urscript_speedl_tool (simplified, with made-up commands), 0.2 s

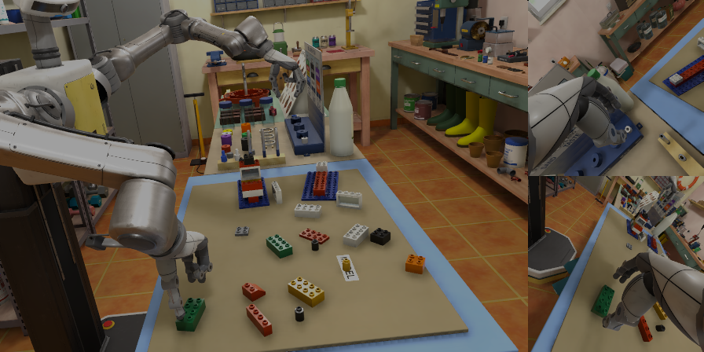R -177 453 620, 1 100 0, 20 0 98, 78, tips 11 4 134, 26 98 135, 7 98 135, -11 43 71. L 50 292 1443, 0 100 0, -99 0 17, 44, tips 14 -21 134, 26 -81 135, 7 -81 135, -11 -44 71. Base. Camera 520, -4 37 93, 100 9 0

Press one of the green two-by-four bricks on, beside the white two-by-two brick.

right: speedl(in_tool([0.000, 0.000, 0.000, 0.00, 0.00, 0.00]), a=5)
right: rq_move(62)
right: set_thumb([0.000, 0.000, 0.000])
right: set_index([0.000, 0.000, 0.000])
right: set_middle([0.000, 0.000, 0.000])
right: set_ring([0.000, 0.000, 0.000])
left: speedl(in_tool([0.000, 0.000, 0.000, 0.00, 0.00, 0.00]), a=5)
left: rq_move(147)
left: set_thumb([0.000, 0.000, 0.000])
left: set_index([0.000, 0.000, 0.000])
left: set_middle([0.000, 0.000, 0.000])
left: set_ring([0.000, 0.000, 0.000])
set_base([0.000, 0.000, 0.00])
